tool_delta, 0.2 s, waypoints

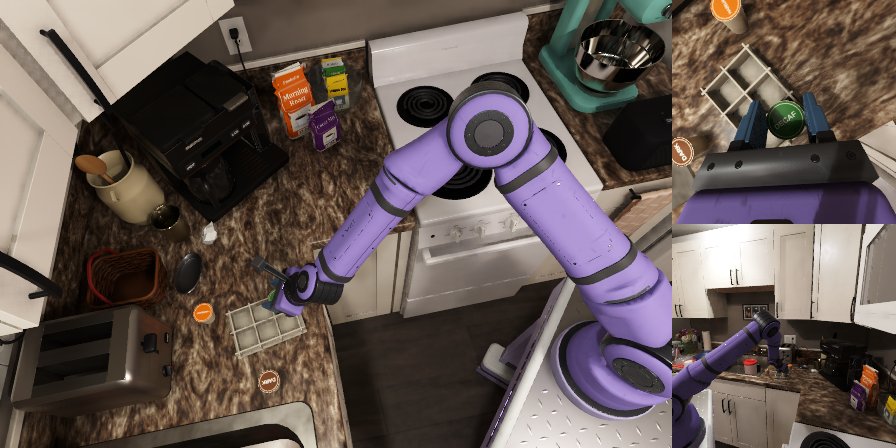R -215 877 330, -65 74 17, 24 -1 97, 46. Camera 950, -7 86 51, 100 8 0

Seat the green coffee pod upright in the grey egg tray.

R491500510500500500495
